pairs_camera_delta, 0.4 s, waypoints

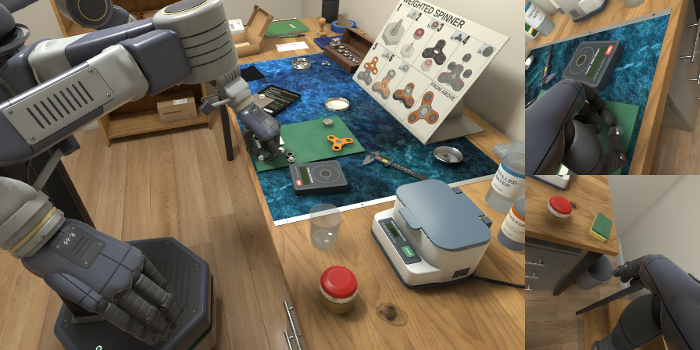R -164 157 457, 5 76 65, 96 14 -23, 96, tips 15 -12 123, 21 106 124, 4 106 125, -13 107 122, -28 104 102. L 0 -43 949, 5 76 65, -84 -32 44, 4, tips 18 -33 105, 18 -61 107, 6 -43 73, -10 -40 65, -21 -39 58. Base. Camera 594, -5 -76 -65

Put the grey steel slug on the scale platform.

R: position x=+0 y=+0 z=+0 | L: position x=+0 y=+0 z=+0 grip=-4 thumb thumb_x=+0 thumb_y=-3 thumb_z=+1 index index_x=+0 index_y=+3 index_z=+1 middle middle_x=+0 middle_y=+0 middle_z=+1 ring ring_x=+0 ring_y=+0 ring_z=+1 little little_x=+0 little_y=+0 little_z=+1 | base forward=+0 left=+0 turn_left=+0.0
